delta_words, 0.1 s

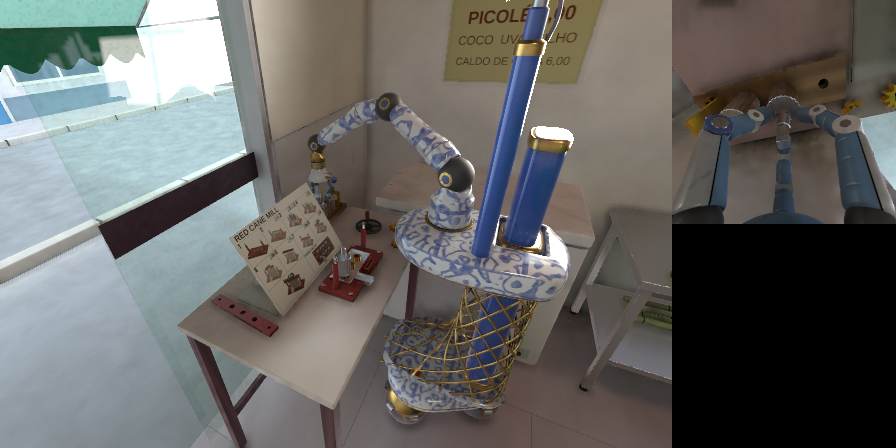R -97 647 1267, 0 100 1, -96 0 -30, 32, tips 0 -24 147, 21 12 146, -21 12 146. Base. Camera 772, -2 53 85, 100 4 0

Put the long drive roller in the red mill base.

R right 0 open 1t500501500i500500500m500500500 B500500500
